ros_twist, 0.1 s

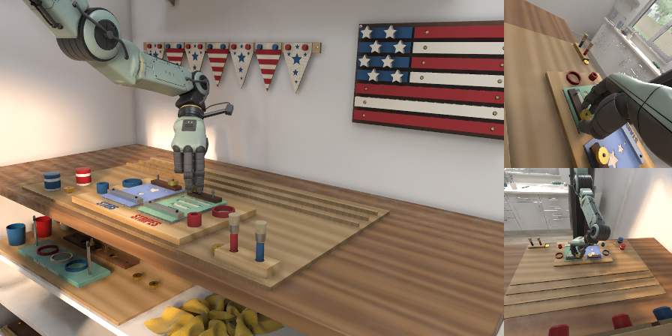R 564 195 66, -1 -2 -100, -45 -89 3, 24, tips 19 34 148, 31 78 150, 7 77 150, -13 52 67. Base. Camera 192 -825 380, 45 86 -24, 89 -45 2

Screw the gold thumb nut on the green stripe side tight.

twist: {linear: {x: 0.000, y: 0.000, z: 0.000}, angular: {x: 0.00, y: 0.00, z: 0.00}}
gripper: {position: 0.028}
thumb: {thumb_x: -0.002, thumb_y: 0.013, thumb_z: 0.000}
index: {index_x: 0.000, index_y: 0.000, index_z: 0.000}
middle: {middle_x: 0.000, middle_y: 0.000, middle_z: 0.000}
ring: {ring_x: 0.000, ring_y: 0.000, ring_z: 0.000}
cmd_vel: {linear: {x: 0.000, y: 0.000}, angular: {z: 0.00}}
